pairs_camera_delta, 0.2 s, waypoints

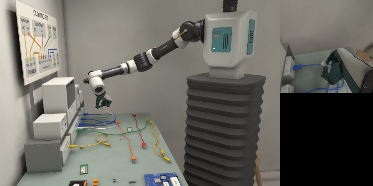R -248 95 1410, -29 86 42, 55 -21 81, 2, tips 19 33 108, 19 56 107, 6 45 63, -10 43 56, -22 42 51. Base. Camera 470, 0 -98 -21

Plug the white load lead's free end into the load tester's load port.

position x=+0 y=+21 z=+5 rotation rx=-0.1 ry=-0.2 rz=+0.0 grip=-2 thumb thumb_x=+1 thumb_y=+5 thumb_z=-2 index index_x=+1 index_y=-4 index_z=-2 middle middle_x=+0 middle_y=+0 middle_z=+0 ring ring_x=+0 ring_y=+0 ring_z=+0 little little_x=+1 little_y=+0 little_z=+0 | base forward=+0 left=+0 turn_left=+0.0
